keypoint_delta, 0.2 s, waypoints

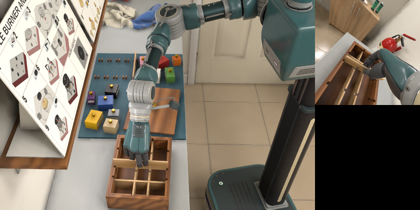R -48 936 710, -3 100 -3, -9 -3 -100, 0, tips 15 39 124, 24 54 125, 8 54 126, -9 40 59, -20 37 57. Base. Camera 1043, 0 70 72, 100 0 0

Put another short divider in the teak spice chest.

R500506501499501495500501504t502525489i497489495m497487493r500500499l501500500 B500500500
